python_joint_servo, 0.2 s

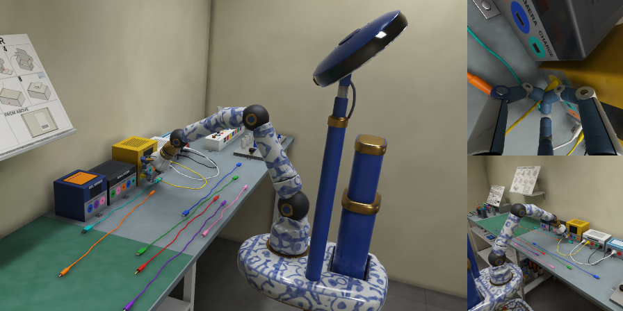R joints 14 27 11 94 -18 23 69, 686 -71 843, 60 -10 -80, 37 -85 38, 0, tips 0 -10 131, 3 2 127, -9 6 132. Torso joints 330. Base. Camera -179 1466 1573, 29 -90 -33, -94 -33 8
arm.servo_j([0.242, 0.471, 0.192, 1.638, -0.318, 0.410, 1.201])
arm.gripper.move(0.000)
arm.move_thumb(0.000, -0.010, 0.131)
arm.move_index(0.003, 0.002, 0.127)
arm.move_middle(-0.009, 0.006, 0.132)
torso.move(0.330)
base.move(0.000, 0.000, 0.000)

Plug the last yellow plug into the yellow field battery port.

arm.servo_j([0.242, 0.470, 0.191, 1.642, -0.318, 0.397, 1.200])
arm.gripper.move(0.012)
arm.move_thumb(0.000, 0.009, 0.117)
arm.move_index(-0.011, -0.007, 0.112)
arm.move_middle(0.016, -0.009, 0.107)
